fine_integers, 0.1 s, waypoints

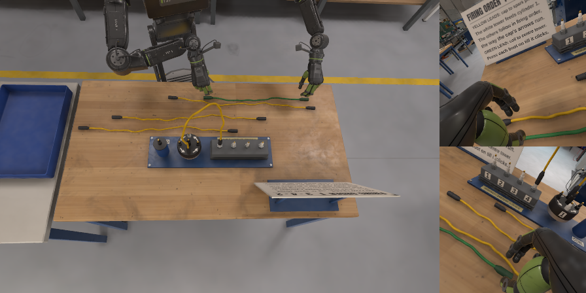R 406 47 87, -4 27 -96, 98 -19 -9, 30, tips 15 24 125, 24 69 126, 7 69 126, -10 40 66, -22 39 60. L 547 472 88, 12 -25 -96, -98 11 -15, 30, tips 15 -24 124, 24 -69 125, 7 -69 125, -10 -40 66, -21 -39 60. Base. Camera 1077 -180 1111, -34 17 -93, 31 95 6
40564,4674,8709,-22462,-18324,-2087,3020,1480,2410,12465,2384,6923,12566,676,6938,12560,-1001,4041,6563,-2154,3918,5953,54667,47176,8753,20061,-22802,4155,2983,1514,-2443,12448,2373,-6920,12510,668,-6933,12530,-971,-3997,6610,-2103,-3878,5984,0,0,0

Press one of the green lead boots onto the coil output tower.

40583,5113,7168,-23785,-18468,-1075,2978,1467,2410,12460,2419,6902,12562,674,6944,12557,-1012,4033,6519,-2130,3920,5966,54882,48847,7522,19509,-24071,2216,2968,1497,-2428,12448,2371,-6923,12508,666,-6936,12527,-976,-4005,6625,-2161,-3970,5890,-26,7,0
